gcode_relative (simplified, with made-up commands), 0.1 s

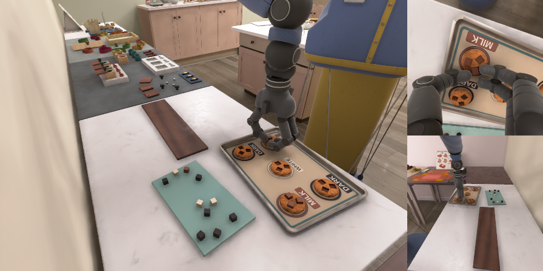R 638 -75 801, -1 0 -100, 14 99 0, 12, tips 0 -19 159, 15 17 161, -15 15 160. Camera 1164 145 1219, -60 -55 -58, -66 75 -5

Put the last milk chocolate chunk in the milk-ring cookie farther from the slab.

G91 G1 X0.0 Y0.0 Z3.9 A0.0 B0.0 C0.0 S12.6
